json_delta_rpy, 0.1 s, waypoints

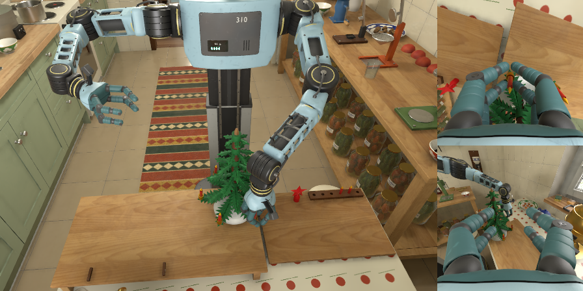R 420 -292 478, 42 89 -21, 91 -42 0, 50, tips 19 -33 131, 19 33 131, -19 33 131, -19 -33 131. L 558 72 168, 1 -1 -100, 33 -94 1, 1, tips 19 8 132, 19 -9 131, -19 -12 132, -19 11 131. Base. Camera 1088 -27 948, -74 -2 -67, 0 100 -2

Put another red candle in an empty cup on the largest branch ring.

{"right": {"position": {"x": 0.2, "y": 0.3, "z": 0.2}, "rotation": {"roll": -0.2, "pitch": 0.0, "yaw": 0.1}, "index": {"index_x": 0.0, "index_y": 0.1, "index_z": -0.1}, "middle": {"middle_x": 0.0, "middle_y": -0.9, "middle_z": -0.6}, "ring": {"ring_x": 0.0, "ring_y": 0.1, "ring_z": 0.1}}, "left": {"position": {"x": -0.6, "y": 0.1, "z": -1.8}, "grip": 0.00, "thumb": {"thumb_x": 0.0, "thumb_y": -3.5, "thumb_z": -0.1}, "index": {"index_x": 0.0, "index_y": 3.3, "index_z": -0.1}, "middle": {"middle_x": 0.0, "middle_y": 1.9, "middle_z": -0.3}, "ring": {"ring_x": 0.0, "ring_y": -1.0, "ring_z": 0.3}}}
